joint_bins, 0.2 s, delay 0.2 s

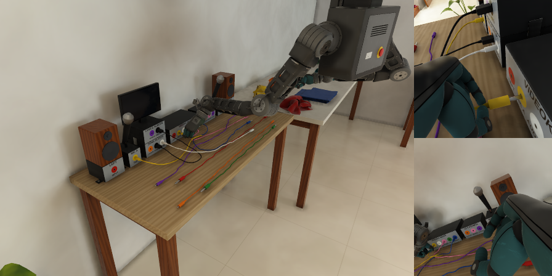R joints -33 46 -12 134 67 -14 27, 345 -98 248, 8 89 -44, 99 -2 15, 9, tips 18 30 106, 18 64 108, 7 43 75, -10 40 66. L joints 21 16 -2 61 -26 -77 122, 564 501 30, 35 12 -93, 38 -93 2, 0, tips 17 -36 106, 19 -53 109, 7 -44 67, -10 -42 58. Torso joints 492. Base. Camera -558 1274 726, 69 -56 -46, -64 -77 -1

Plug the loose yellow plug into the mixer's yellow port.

128 128 128 128 128 128 128 24 128 128 128 128 128 128 128 128 128 128 128 128 131 128 128 124 128 129 128 1 128 127 127 128 128 128 128 128 128 128 128 129 128 128 128 128
